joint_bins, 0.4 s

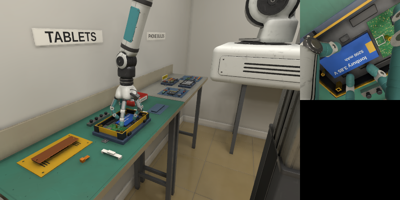R joints -1 53 108 10 20 -13, 539 28 46, 0 6 -100, 100 9 0, 64, tips 0 -39 146, 101 -33 138, 24 34 147, -22 32 146, -101 -33 138. Torso joints 866. Base. Camera 105 640 401, 43 -83 -35, -89 -46 1

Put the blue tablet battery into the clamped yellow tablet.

123 126 129 98 129 177 67 128 134 128 128 128 128 123 122 128 132 123 128 128 128 128 128 128 128 128
